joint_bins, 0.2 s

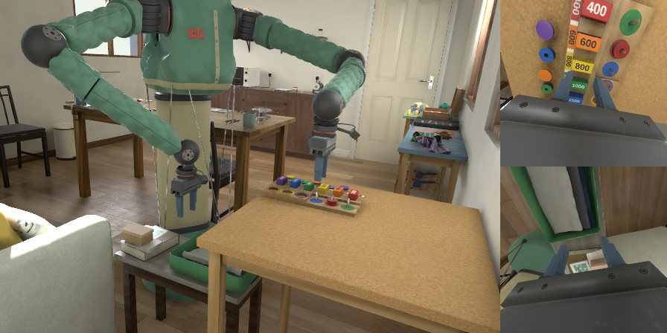R joints 72 45 -122 109 -123 54 45, 567 -224 641, 0 0 -100, 56 -83 0, 60. L joints 72 27 -91 78 75 -78 -92, 882 84 831, 1 0 -100, 57 -82 0, 39. Torso joints 758. Base. Camera 1693 -609 1151, -84 47 -28, 47 88 5

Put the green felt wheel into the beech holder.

128 128 128 128 128 128 128 138 127 136 127 144 126 128 137 98 128 128 128 128
